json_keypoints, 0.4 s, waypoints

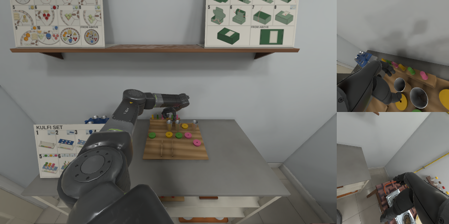R 352 -234 587, 0 0 -100, 100 0 0, 96, tips 15 -12 123, 21 106 124, 4 106 125, -13 107 122, -28 104 102. L 477 574 129, 0 0 -100, 26 -96 0, 56, tips 15 -11 124, 24 -82 125, 7 -82 125, -10 -40 66, -21 -39 60. Base. Head 50 35. Camera 47 69 664, 52 63 -58, 77 -64 0
{"right": {"points": [352.2, -234.2, 707.2, 293.8, -233.8, 587.4, 409.8, -233.6, 587.0], "thumb": [15.0, -12.1, 123.1], "index": [21.1, 105.7, 124.2], "middle": [4.0, 106.3, 125.3], "ring": [-12.5, 106.7, 121.6], "little": [-28.1, 104.4, 102.2]}, "left": {"points": [476.7, 574.2, 249.4, 486.8, 537.7, 129.4, 466.8, 610.9, 129.4], "thumb": [14.9, -11.4, 124.4], "index": [24.1, -82.4, 125.3], "middle": [6.6, -82.2, 125.4], "ring": [-9.7, -39.8, 66.1], "little": [-21.3, -39.2, 59.7]}, "base": [0.0, 0.0, 0.000], "head": [0.880, 0.619]}

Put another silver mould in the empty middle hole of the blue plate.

{"right": {"points": [352.9, -234.1, 707.0, 294.4, -233.6, 587.3, 410.4, -233.5, 586.8]}, "left": {"points": [478.0, 572.7, 209.0, 486.2, 543.0, 88.9, 470.0, 602.7, 89.0], "thumb": [14.9, -18.7, 124.4], "index": [24.1, -75.1, 125.3], "middle": [6.6, -75.6, 125.5], "ring": [-9.7, -39.8, 66.0], "little": [-20.8, -39.3, 59.1]}, "base": [0.0, 0.1, 0.000]}
